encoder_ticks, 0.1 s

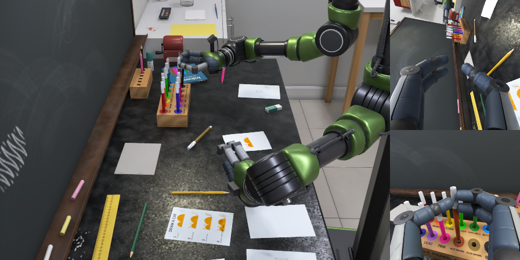R joints 26 -3 81 90 -86 -13, 573 -230 161, 94 34 0, 34 -94 2, 3, tips 0 -10 129, 12 9 130, -12 10 130. L joints 49 -12 106 40 -109 -100, 377 262 159, 46 -87 -15, -13 10 -99, 22, tips 0 20 146, 12 -19 147, -12 -18 146. Torso joints 659. Base. Camera 326 1044 734, 13 -83 -54, -99 -14 -2
2347,2009,2969,3072,1068,1899,3,0,-10,129,12,9,130,-12,10,130,2601,1915,3252,2498,805,908,22,0,20,146,12,-19,147,-12,-18,146,659,0,0,2048

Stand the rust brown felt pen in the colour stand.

2349,2010,2964,3072,1067,1895,0,0,-8,128,12,7,128,-12,7,128,2601,1915,3252,2498,805,908,22,0,19,146,12,-19,147,-12,-19,146,659,0,0,2048
